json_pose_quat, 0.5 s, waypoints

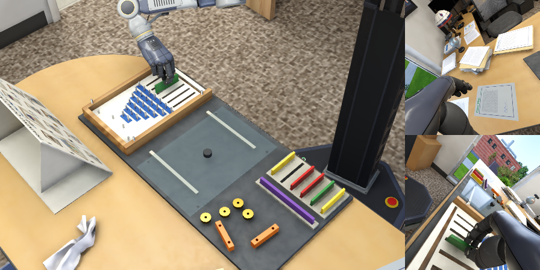R 284 -528 59, 12 16 -98, 23 95 19, 1, tips 14 39 124, 23 54 126, 6 55 125, -10 42 56, -22 42 51. L 371 333 413, 0 0 -100, -100 0 0, 96, tips 15 12 123, 21 -106 124, 4 -106 125, -13 -107 122, -28 -104 102. Base. Camera 1179 297 1189, -52 -40 -76, -58 82 -4
{"right": {"position": [0.284, -0.528, 0.059], "rotation": [0.050, 0.123, 0.987, 0.090], "gripper": 0.001, "thumb": [0.014, 0.039, 0.124], "index": [0.023, 0.054, 0.126], "middle": [0.006, 0.055, 0.125], "ring": [-0.010, 0.042, 0.056], "little": [-0.022, 0.042, 0.051]}, "left": {"position": [0.371, 0.333, 0.413], "rotation": [0.002, 0.707, -0.707, -0.001], "gripper": 0.096, "thumb": [0.015, 0.012, 0.123], "index": [0.021, -0.106, 0.124], "middle": [0.004, -0.106, 0.125], "ring": [-0.013, -0.107, 0.122], "little": [-0.028, -0.104, 0.102]}, "base": [0.000, 0.000, 0.000]}

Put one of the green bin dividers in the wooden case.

{"right": {"position": [0.283, -0.522, 0.055], "rotation": [0.021, 0.128, 0.991, 0.026], "gripper": 0.000, "thumb": [0.016, 0.053, 0.119], "index": [0.022, 0.046, 0.123], "middle": [0.005, 0.049, 0.122], "little": [-0.021, 0.041, 0.051]}, "left": {"rotation": [0.003, 0.707, -0.707, 0.000]}}
